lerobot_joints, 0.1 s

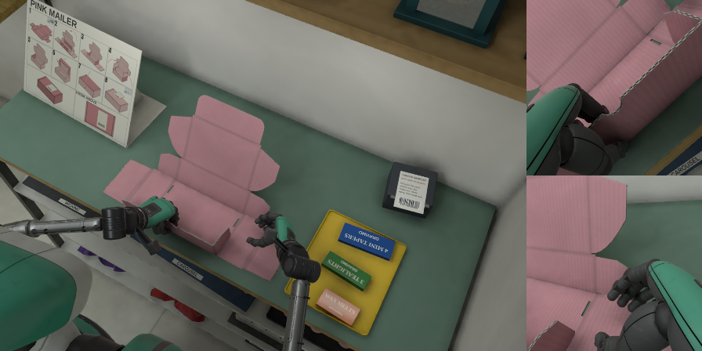R joints 15 39 -8 103 72 -56 26, 522 -187 56, -4 74 -67, 100 0 -6, 41, tips 15 19 124, 21 75 125, 4 75 125, -12 75 122, -27 76 110. L joints 42 36 -61 120 16 -75 53, 456 31 19, 8 -3 -100, -96 28 -9, 0, tips 17 -39 122, 19 -51 125, 7 -50 125, -12 -47 121, -28 -49 109. Torso joints 240. Base. Camera 2 -426 1208, 50 21 -84, 40 -91 1
{"right_j1.pos": 14.9, "right_j2.pos": 39.3, "right_j3.pos": -8.0, "right_j4.pos": 102.6, "right_j5.pos": 72.4, "right_j6.pos": -55.5, "right_j7.pos": 26.1, "right_grip.pos": 42, "right_thumb_x.pos": 15.4, "right_thumb_y.pos": 19.2, "right_thumb_z.pos": 124.1, "right_index_x.pos": 21.0, "right_index_y.pos": 74.7, "right_index_z.pos": 125.0, "right_middle_x.pos": 3.7, "right_middle_y.pos": 74.9, "right_middle_z.pos": 125.0, "right_ring_x.pos": -12.5, "right_ring_y.pos": 74.9, "right_ring_z.pos": 121.7, "right_little_x.pos": -27.3, "right_little_y.pos": 76.4, "right_little_z.pos": 109.6, "left_j1.pos": 42.0, "left_j2.pos": 36.2, "left_j3.pos": -61.2, "left_j4.pos": 119.5, "left_j5.pos": 15.7, "left_j6.pos": -74.5, "left_j7.pos": 52.9, "left_grip.pos": 0, "left_thumb_x.pos": 17.0, "left_thumb_y.pos": -39.1, "left_thumb_z.pos": 122.1, "left_index_x.pos": 19.5, "left_index_y.pos": -51.5, "left_index_z.pos": 124.8, "left_middle_x.pos": 6.7, "left_middle_y.pos": -49.5, "left_middle_z.pos": 124.9, "left_ring_x.pos": -12.4, "left_ring_y.pos": -46.7, "left_ring_z.pos": 121.1, "left_little_x.pos": -27.8, "left_little_y.pos": -48.6, "left_little_z.pos": 109.4, "t1.pos": 239.6, "forward.pos": 0.0, "left.pos": 0.0, "turn_left.pos": 0.0}

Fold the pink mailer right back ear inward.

{"right_j1.pos": 24.1, "right_j2.pos": 36.6, "right_j3.pos": -10.7, "right_j4.pos": 89.9, "right_j5.pos": 74.9, "right_j6.pos": -56.8, "right_j7.pos": 19.4, "right_grip.pos": 43, "right_thumb_x.pos": 15.2, "right_thumb_y.pos": 18.9, "right_thumb_z.pos": 124.1, "right_index_x.pos": 20.8, "right_index_y.pos": 75.2, "right_index_z.pos": 124.7, "right_middle_x.pos": 3.8, "right_middle_y.pos": 74.4, "right_middle_z.pos": 125.5, "right_ring_x.pos": -12.5, "right_ring_y.pos": 75.0, "right_ring_z.pos": 121.6, "right_little_x.pos": -27.2, "right_little_y.pos": 76.6, "right_little_z.pos": 109.6, "left_j1.pos": 41.5, "left_j2.pos": 36.5, "left_j3.pos": -61.6, "left_j4.pos": 118.5, "left_j5.pos": 15.7, "left_j6.pos": -74.0, "left_j7.pos": 52.8, "left_grip.pos": 0, "left_thumb_x.pos": 18.9, "left_thumb_y.pos": -64.9, "left_thumb_z.pos": 109.7, "left_index_x.pos": 19.6, "left_index_y.pos": -33.8, "left_index_z.pos": 116.4, "left_middle_x.pos": 4.9, "left_middle_y.pos": -39.0, "left_middle_z.pos": 119.4, "left_ring_x.pos": -11.7, "left_ring_y.pos": -43.7, "left_ring_z.pos": 119.5, "left_little_x.pos": -27.8, "left_little_y.pos": -48.5, "left_little_z.pos": 109.3, "t1.pos": 239.1, "forward.pos": 0.0, "left.pos": 0.0, "turn_left.pos": 0.0}
